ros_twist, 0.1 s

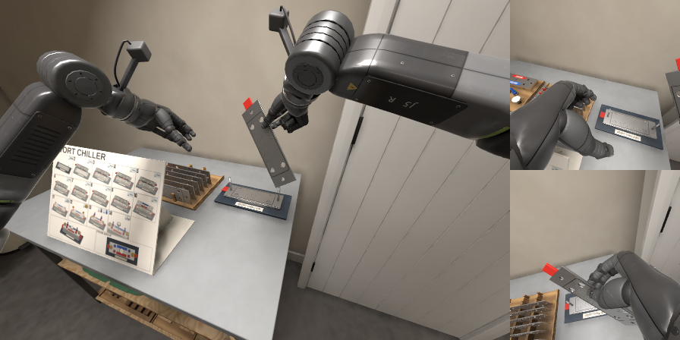R 646 -26 343, 41 60 -69, 73 -67 -15, 0, tips 14 42 124, 23 54 125, 7 54 126, -10 43 56, -22 42 51. L 637 183 303, 12 -60 -79, -97 -26 4, 84, tips 15 3 124, 21 -96 126, 4 -96 125, -13 -97 122, -28 -96 106. Base. Head 1 18. Camera 211 2 474, 85 1 -53, 1 -100 0

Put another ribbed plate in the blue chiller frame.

right_twist: {linear: {x: 0.036, y: 0.036, z: -0.083}, angular: {x: 0.76, y: -0.16, z: -0.78}}
right_gripper: {position: 0.000}
right_thumb: {thumb_x: 0.000, thumb_y: 0.000, thumb_z: 0.000}
right_index: {index_x: 0.000, index_y: 0.000, index_z: 0.000}
right_middle: {middle_x: 0.000, middle_y: 0.000, middle_z: 0.000}
right_ring: {ring_x: 0.000, ring_y: 0.000, ring_z: 0.000}
right_little: {little_x: 0.000, little_y: 0.000, little_z: 0.000}
left_twist: {linear: {x: 0.000, y: -0.269, z: -0.053}, angular: {x: -1.29, y: 0.08, z: 1.16}}
left_gripper: {position: 0.084}
left_thumb: {thumb_x: 0.000, thumb_y: 0.000, thumb_z: 0.000}
left_index: {index_x: 0.000, index_y: 0.000, index_z: 0.000}
left_middle: {middle_x: 0.000, middle_y: 0.000, middle_z: 0.000}
left_ring: {ring_x: 0.000, ring_y: 0.000, ring_z: 0.000}
left_little: {little_x: 0.000, little_y: 0.000, little_z: 0.000}
cmd_vel: {linear: {x: 0.000, y: 0.000}, angular: {z: 0.00}}
head: {pan: 0.00, tilt: 0.00}
